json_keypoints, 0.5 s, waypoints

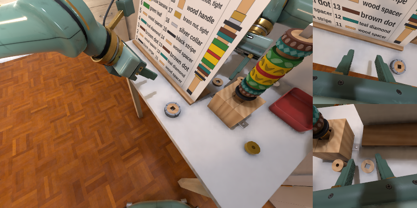R 593 -240 752, -49 51 -70, 72 69 0, 46. L 580 12 783, 35 -55 -76, -84 -54 0, 48. Base. Camera 306 -3 1029, 53 -2 -85, -5 -100 0
{"right": {"points": [652.0, -301.8, 836.6, 569.0, -263.3, 752.2, 617.1, -217.5, 751.9]}, "left": {"points": [537.8, 77.3, 874.5, 550.8, -6.8, 783.3, 608.5, 30.0, 783.3]}, "base": [0.0, 0.0, 0.000]}

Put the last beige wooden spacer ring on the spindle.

{"right": {"points": [652.3, -301.8, 802.5, 569.3, -263.2, 718.0, 617.4, -217.5, 717.7]}, "left": {"points": [537.8, 77.3, 874.5, 550.8, -6.8, 783.2, 608.5, 30.0, 783.2]}}
